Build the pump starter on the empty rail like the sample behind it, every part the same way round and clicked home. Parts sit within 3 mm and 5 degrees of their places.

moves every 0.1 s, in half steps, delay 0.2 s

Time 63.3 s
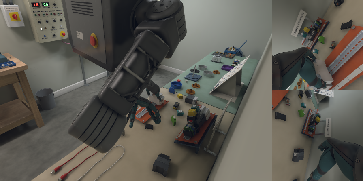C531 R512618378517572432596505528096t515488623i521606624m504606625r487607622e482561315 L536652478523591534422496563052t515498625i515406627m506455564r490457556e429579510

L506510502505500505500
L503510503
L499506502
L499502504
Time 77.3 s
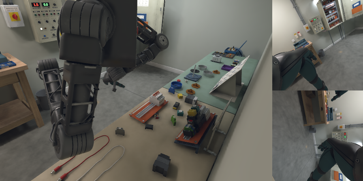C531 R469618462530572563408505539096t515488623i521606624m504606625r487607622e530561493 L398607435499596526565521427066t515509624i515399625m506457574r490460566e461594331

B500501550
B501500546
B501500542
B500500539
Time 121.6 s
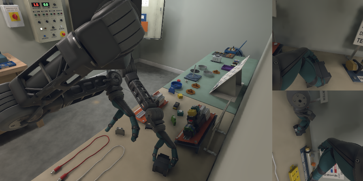C531 R488618362473572436594505465096t515488623i521606624m504606625r487607622e426561330 L533661360469570436410500543057t515491624i521419625m504418625r487418622e488597478

Lt505450483i499527494m501515496r500507499
L502498499i499527494m501515496r500508499
L502494499t504451482i500530493m501518496
L502484501
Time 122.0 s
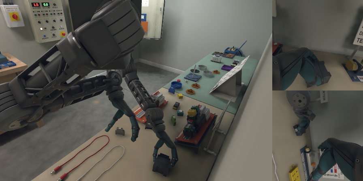C531 R488618362473572436594505465096t515488623i521606624m504606625r487607622e426561330 L533661360469570436410500543052t517486624i520419625m504419625r487420621e488597478

L501474504502500499500t503452482
L500466515512502495500
L500462529522504489500
L497464547531504484500
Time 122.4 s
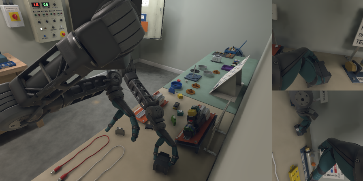C531 R488618362473572436594505465096t515488623i521606624m504606625r487607622e426561330 L533656361469572438410500544052t517487624i521419625m504419625r487420621e485597479

L493474569541506478500
L489480582542506476500
L485482591539506478500e473490553
L482484595536506481500
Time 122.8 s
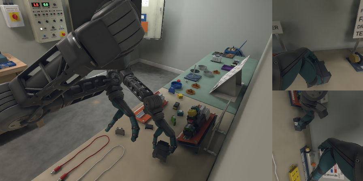C531 R488618362473572436594505465096t515488623i521606624m504606625r487607622e426561330 L533651378481591464412500548052t517487624i521419625m504419625r487420621e476597484

L481486597534506482500t502451482m500517496r501508499
L481486598532506482500
L480488600530506481500
L480490600530506483500
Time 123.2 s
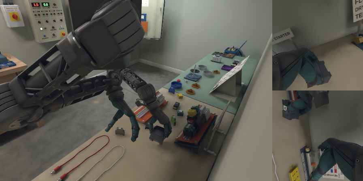C531 R488618362473572436594505465096t515488623i521606624m504606625r487607622e426561330 L530649397491598485414500551052t517487625i521419625m504420625r487420621e471593497

L481490598530506483500
L481490597528506483500e479462567
L481492598528506483500e482458565
L481492598530504481500e478456562
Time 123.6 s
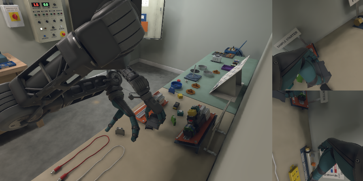C531 R488618362473572436594505465096t515488623i521606624m504606625r487607622e426561330 L526647418504600505416500554052t517487625i521419625m504420625r487420621e465586511

L481492598531504479500
L479494596533506478500
L480498594536506475500t501451482
L481500584539506473500
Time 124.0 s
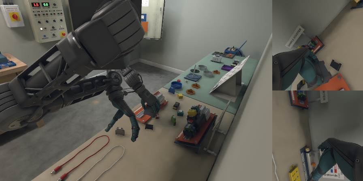C531 R488618362473572436594505465096t515488623i521606624m504606625r487607622e426561330 L522645443521593529419500558052t517487625i521419625m504420625r487420621e460576524

L483506574539506471500
L488510559534506474500
L493518542529506479500
L499522525518504486500
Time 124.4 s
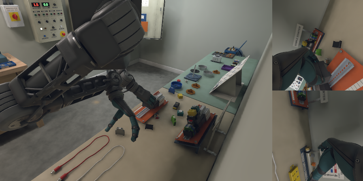C531 R488618362473572436594505465096t515488623i521606624m504606625r487607622e426561330 L520646458539577550421501562052t517487625i521419625m504420625r487420621e456570528

L503524513508502494500
L504520507502500499500
L505514504
L504508501t500451482
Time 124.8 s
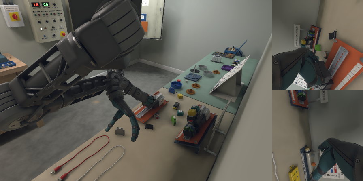C531 R488618362473572436594505465096t515488623i521606624m504606625r487607622e426561330 L520651461543572554422500563052t517487625i521419625m504420625r487420621e455571527

hold
hold
hold
hold
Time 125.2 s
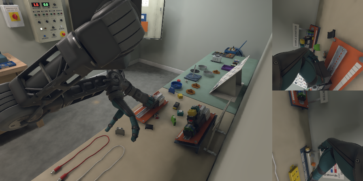C531 R488618362473572436594505465096t515488623i521606624m504606625r487607622e426561330 L521652461543572554422500563052t516487624i521419625m504419625r487420621e455572527

hold
L502512499513504504500
L505524495525506509500
L508524494522506510500e512524478
L507516498512502510500
L507510504507500506500
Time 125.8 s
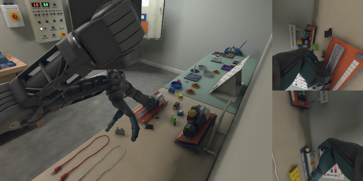C531 R488618362473572436594505465096t515488623i521606624m504606625r487607622e426561330 L521655461542568560424490564052t516487624i521419625m504419625r487420621e457575523

L503508503
L499504502
L498500506
L498498508499500498500
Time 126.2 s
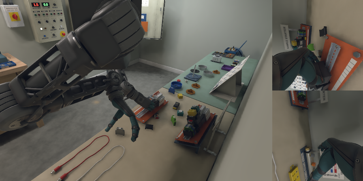C531 R488618362473572436594505465096t515488623i521606624m504606625r487607622e426561330 L522657461540567562425485564052t516487624i521419625m504419625r487420621e458576522

L498500508
L496502505496500493500
L495502505493500490500
L495504505491500487500
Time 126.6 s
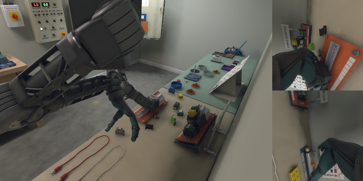C531 R488618362473572436594505465096t515488623i521606624m504606625r487607622e426561330 L522657462541567562425487564052t516487624i521419625m504419625r487420621e457575523

L497506503491500489500
L498504501
L499504502
hold
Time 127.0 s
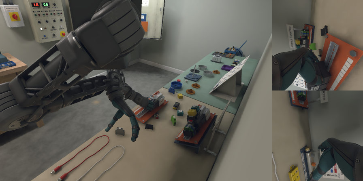C531 R488618362473572436594505465096t515488623i521606624m504606625r487607622e426561330 L521658463546568557424497565052t515487624i521420625m504419625r487420622e457574524

hold
L499504502t499473495i500515498m501509498r501504500
Lt501500500i500501500m500501500r500501500
Lt500502500i500498500m500498500r500498500
Lt500504499i500496500m500496500r500496500
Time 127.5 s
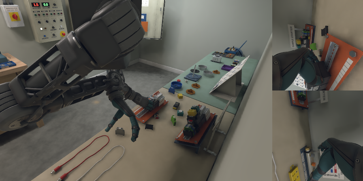C531 R488618362473572436594505465096t515488623i521606624m504606625r487607622e426561330 L521658463547568557424498565054t515488625i521419625m504419625r487419622e457574524

Lt500511499i500490500m500490500r500489500
Lt500511500i500486500m500486500r500488500
Lt500506500i500492500m500493500r500494500
Lt500500501i500501500m500501500r500500499
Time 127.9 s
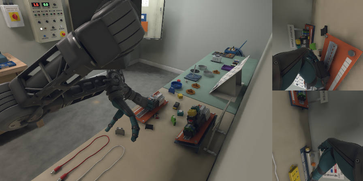C531 R488618362473572436594505465096t515488623i521606624m504606625r487607622e426561330 L521659463546568557424497565074t515498624i521409625m504409626r487409622e457574524

L500498500495500503500t500497500i500505500r500502500
L502494501487500509500
L505490505474498520500
L507486510460498530500
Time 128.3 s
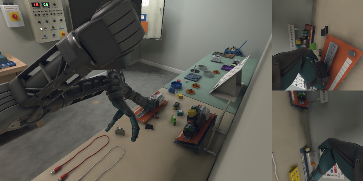C531 R488618362473572436594505465096t515488623i521606624m504606625r487607622e426561330 L521658463543573553424498565072t515497624i521410625m504410626r487409622e457573526

L509482511452496538500
L509480511447496539500
L508482508453496535500
L504486507466498526500
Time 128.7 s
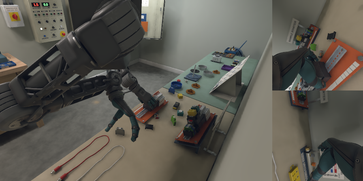C531 R488618362473572436594505465096t515488623i521606624m504606625r487607622e426561330 L522656464523593528423499564072t515497624i521410625m504410626r487409622e463562537

L503492503479498515500
hold
hold
hold
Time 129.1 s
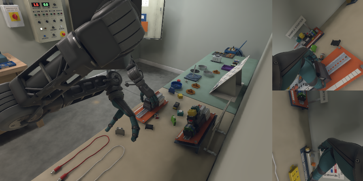C531 R488618362473572436594505465096t515488623i521606624m504606625r487607622e426561330 L522654464510599512422501562072t515497624i521410625m504410626r487409622e466555542

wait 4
L498502499
hold
hold
hold
